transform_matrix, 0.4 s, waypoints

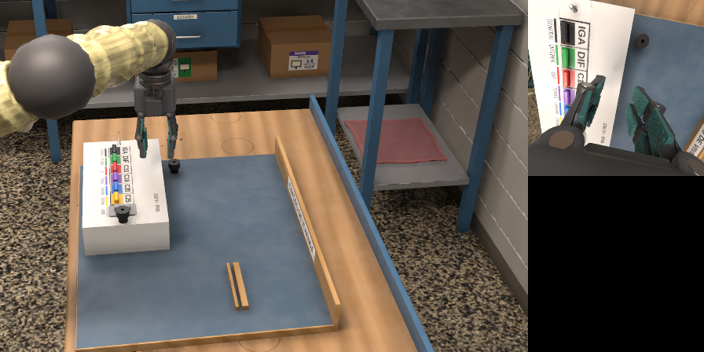R 767 -68 146, -1 -1 -100, 90 -43 0, 44. Camera 259 -1454 1050, 40 73 -55, 89 -46 4
matrix: 0.428 0.904 -0.007 0.767 0.904 -0.428 -0.011 -0.068 -0.013 -0.001 -1.000 0.146; gripper: 0.044

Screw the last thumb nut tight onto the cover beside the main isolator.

matrix: -0.255 0.967 -0.001 0.794 0.967 0.255 -0.006 -0.037 -0.006 -0.003 -1.000 0.146
